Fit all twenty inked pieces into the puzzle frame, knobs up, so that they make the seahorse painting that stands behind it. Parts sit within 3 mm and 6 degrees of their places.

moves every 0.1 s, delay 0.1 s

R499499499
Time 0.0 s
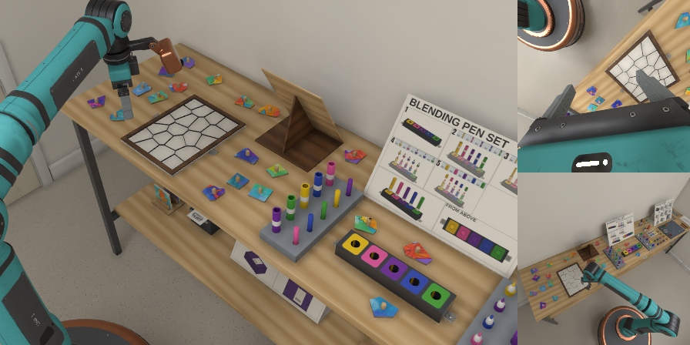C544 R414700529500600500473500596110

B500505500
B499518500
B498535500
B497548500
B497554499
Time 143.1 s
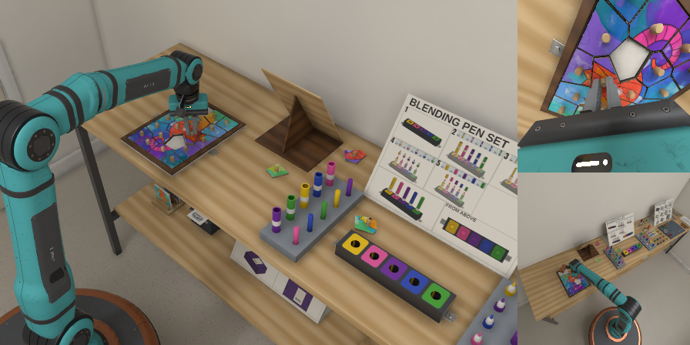C544 R446761573500600500400500493011

R499502498500500500516
hold
hold
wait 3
R501487498
R506477496
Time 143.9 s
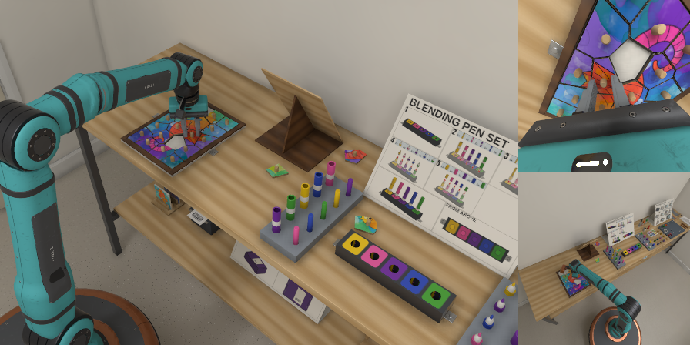C544 R446763573500600500400500493027

R520471487500497499500
R536475478500492499500
R550483470500484499500
R556490467500477498500
R559495465501473498500
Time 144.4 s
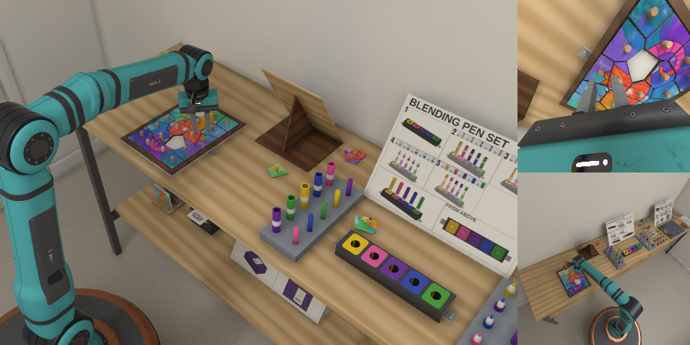C544 R457753567500600500401500484027

R559498465501472497500
R560499465501472497500
R559499465501472497500
R559499465501472498500
R558499465501472498500
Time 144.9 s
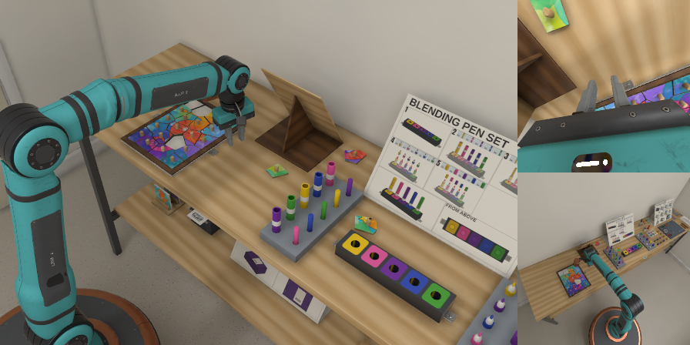C544 R483752552503600503417504444027

R556499467501474498500
R550499470501478498500
R537502478500486498500
R523506485
R511505493
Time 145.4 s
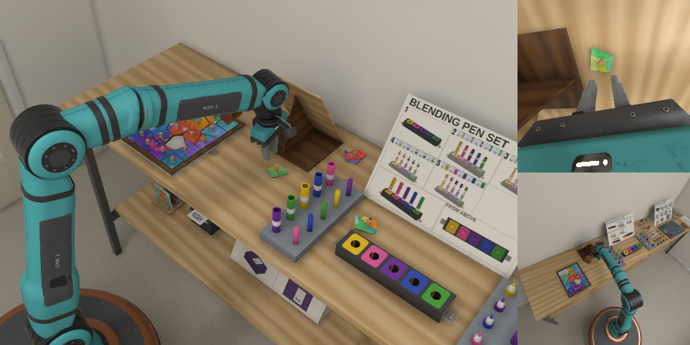C544 R507753538503600506443507418027

hold
R500499499500500500500
hold
hold
R499508499
R499517500
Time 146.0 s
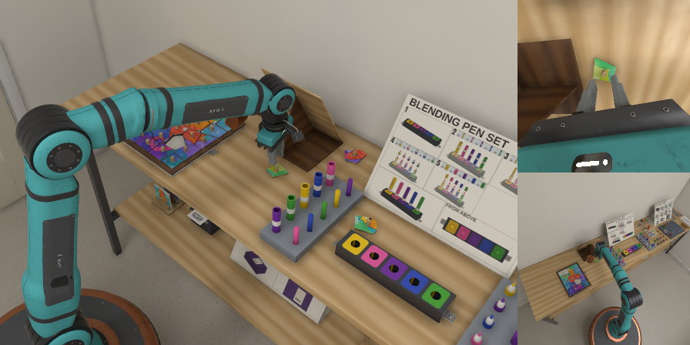C544 R510754536504600506444507417027

R499524501
R499522501
R499516500
R500509499
hold
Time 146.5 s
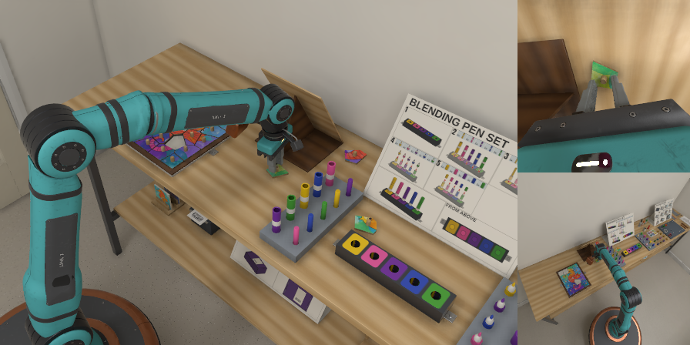C544 R510763537504600506444507417027

hold
hold
R499498499500500500473
hold
hold
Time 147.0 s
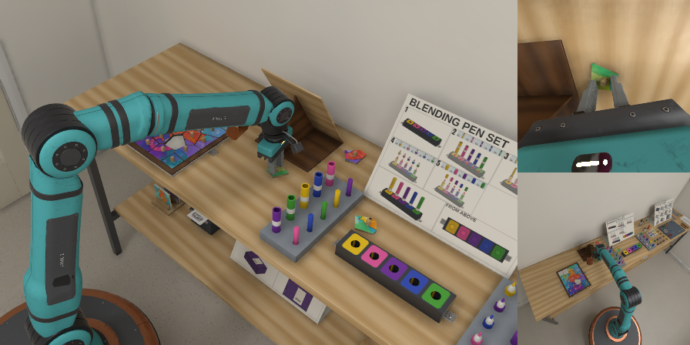C544 R510764537504600506444507417015

hold
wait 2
R498489500
R495478502
R483470509
R470470518500499500500
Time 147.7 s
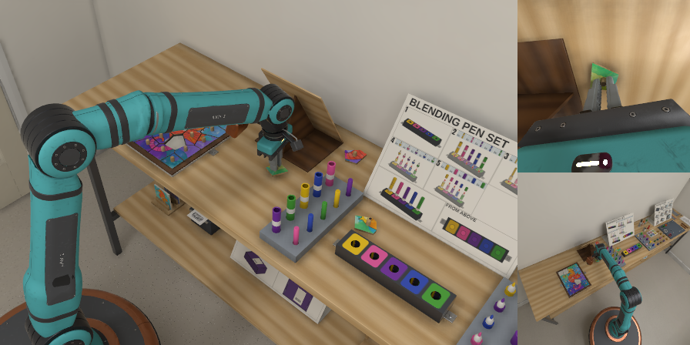C544 R509761537504600506444507417011

R457478527500497500500
R451485531500496500500
R447493533499496501500
R447496534499496501500
R449498537499496501500
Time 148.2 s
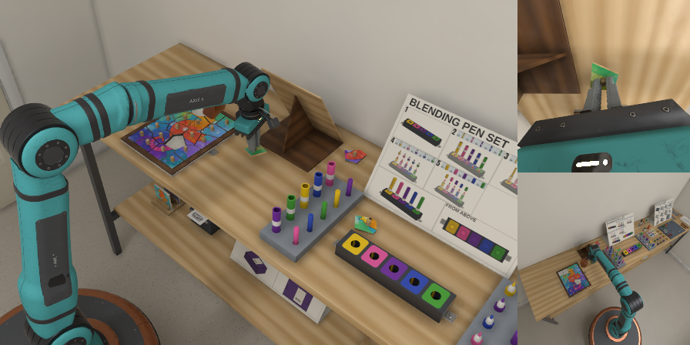C544 R492753549504600505448506415011

R451499540500496501500
R454499543500495501500
R456499546499495502500
R459498548499495501500
R461499550499496501500
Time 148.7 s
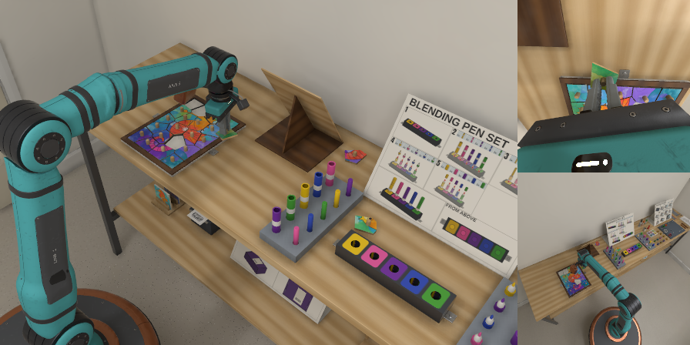C544 R471752567503600503453504412011

R464498552500496501500
R466499553500496501500
R468498554500496501500
R469499555499496501500
R472499555499495501500
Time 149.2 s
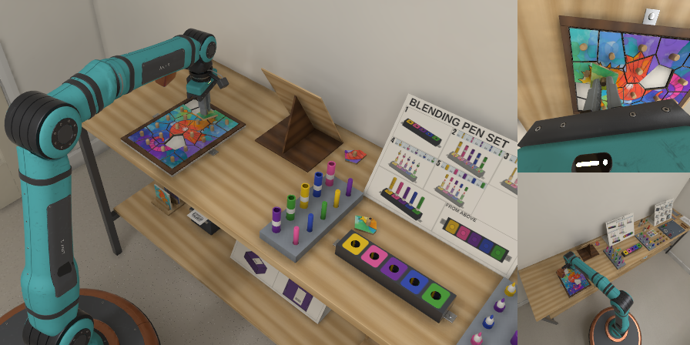C544 R455752591501600501459502409011

R474500553499495501500
R479504543
R484508532500498500500
R491513517
R496515507
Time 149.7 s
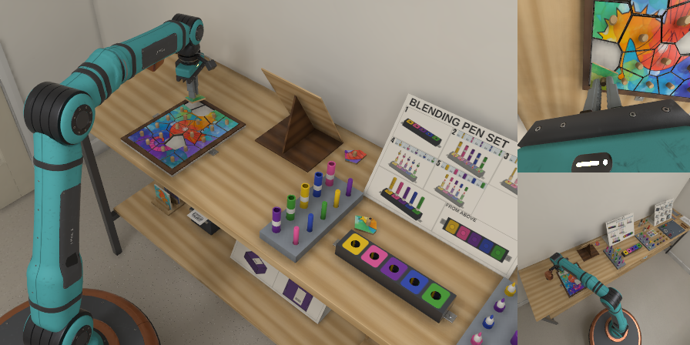C544 R444754613500600500464500407011

R499511500
R500505499
hold
hold
R499503499500499500500
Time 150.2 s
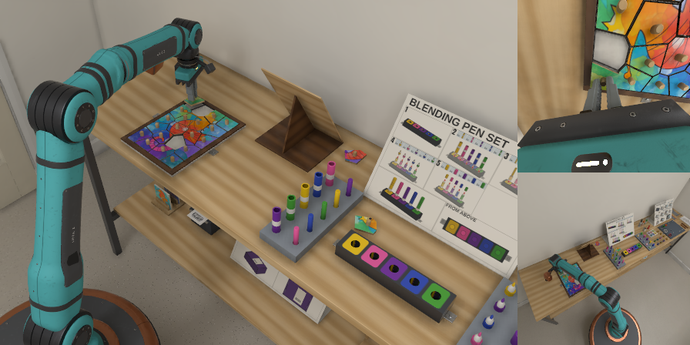C544 R443759615500600500465500406011

R498507499
R498509500
R499507500
hold
R499501499501499500516
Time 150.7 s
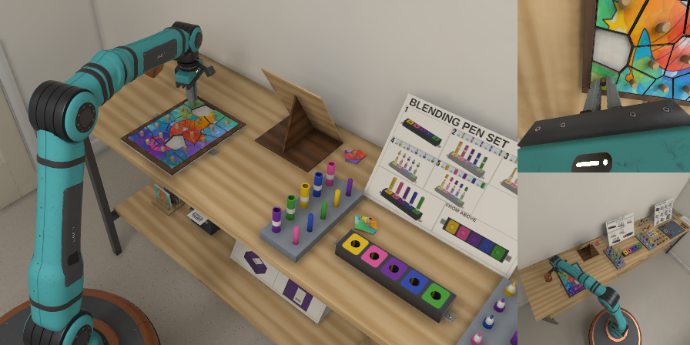C544 R443762615500600500466500406011

hold
hold
hold
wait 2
R500487498
R500474496500501500500
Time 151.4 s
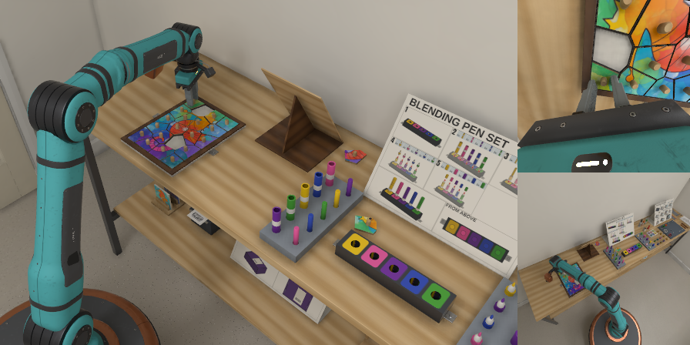C544 R443762615500600500466500406027

R502456490500505500500
R504446481500510500500
R508443465500520500500
R511448449500529500500
R514460436500535500500
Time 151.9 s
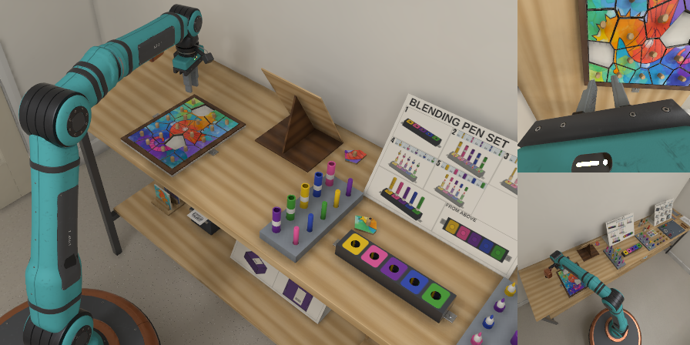C544 R445743607500600500452500412027

R516472430500536500500
R517483427500536500500
R518489425500536500500
R519494424500536500500
R520496424499536500500
